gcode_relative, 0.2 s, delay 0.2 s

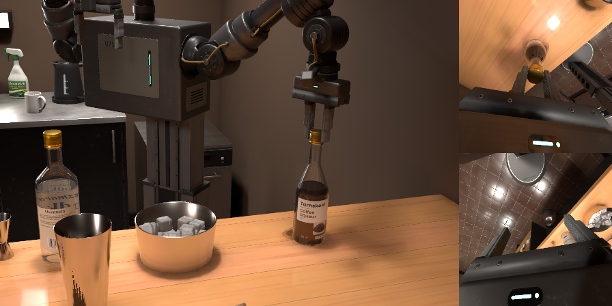R 312 52 391, 0 0 -100, 0 100 0, 110. L 327 643 248, 0 0 -100, -24 -97 0, 30. Camera 1399 985 582, -84 -43 -32, -46 89 3

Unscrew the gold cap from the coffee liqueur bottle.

T1 G91 G1 X1.7 Y3.1 Z-3.6 A0.5 B0.6 C0.0 S110.0
T2 G91 G1 X-0.2 Y-0.4 Z4.0 A0.0 B0.0 C0.0 S0.0
